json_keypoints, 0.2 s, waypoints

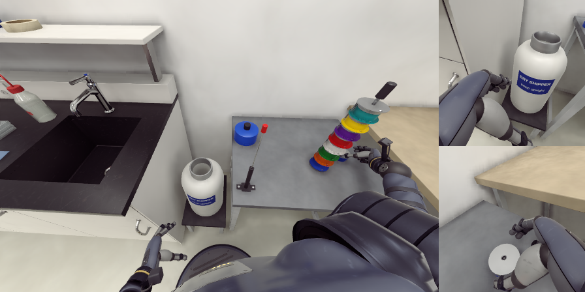R 309 -783 501, 74 2 -67, 3 -100 0, 81, tips 15 -1 125, 24 94 126, 6 95 125, -10 40 66, -21 39 59. L 262 80 432, 11 -63 -77, -98 -18 0, 96, tips 15 12 123, 21 -106 124, 4 -106 125, -13 -107 122, -28 -104 102. Base. Head -21 49. Camera 123 -28 1057, 61 -24 -75, -36 -93 0
{"right": {"points": [220.4, -785.4, 581.6, 308.1, -732.6, 501.4, 310.8, -833.1, 501.2], "thumb": [15.2, -1.3, 124.6], "index": [23.5, 93.9, 125.7], "middle": [6.2, 94.6, 125.4], "ring": [-9.8, 40.2, 66.2], "little": [-21.5, 39.0, 59.3]}, "left": {"points": [247.8, 155.9, 523.9, 204.5, 69.9, 431.8, 318.6, 90.6, 431.7], "thumb": [15.0, 12.0, 123.1], "index": [21.1, -105.7, 124.2], "middle": [4.0, -106.2, 125.3], "ring": [-12.5, -106.9, 121.5], "little": [-28.2, -104.4, 102.2]}, "base": [0.0, 0.0, 0.000], "head": [-0.368, 0.853]}

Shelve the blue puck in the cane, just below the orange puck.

{"right": {"points": [223.9, -784.7, 571.4, 311.7, -732.0, 491.2, 314.3, -832.4, 491.0], "thumb": [15.3, -1.2, 124.6], "index": [23.7, 94.7, 125.5], "middle": [6.2, 94.8, 125.4], "ring": [-9.9, 40.5, 65.7], "little": [-21.3, 39.1, 59.3]}, "left": {"points": [247.9, 156.0, 524.0, 204.5, 70.0, 431.8, 318.6, 90.7, 431.8]}, "base": [-0.2, 0.0, 0.000]}
